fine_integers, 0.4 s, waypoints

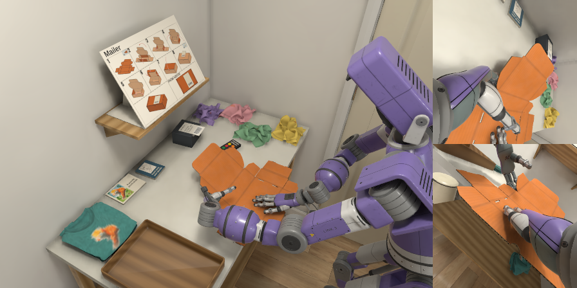R 397 35 742, 17 5 -98, 95 26 18, 35, tips 55 104 74, 27 148 91, 4 159 93, -18 149 92. L 601 137 866, -16 -98 -15, -70 0 71, 96, tips 15 12 123, 20 -108 123, 3 -106 126, -12 -107 122. Base. Camera 143 932 1875, 41 -65 -64, -85 -53 1
39684,3490,74231,18315,24087,2191,3465,5527,10368,7417,2658,14796,9118,386,15868,9261,-1797,14941,9164,60066,13678,86553,15608,-7792,4478,9600,1534,1207,12287,1998,-10821,12308,346,-10619,12563,-1249,-10689,12155,0,0,0

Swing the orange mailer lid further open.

39239,3282,73116,18565,24522,1316,1812,5565,10380,7364,2758,13896,10218,608,14785,10657,-1686,13875,10361,58817,14102,87146,14742,-11327,4530,9600,1538,1196,12291,2167,-9944,12647,342,-10600,12565,-1249,-10689,12155,2,-6,-2
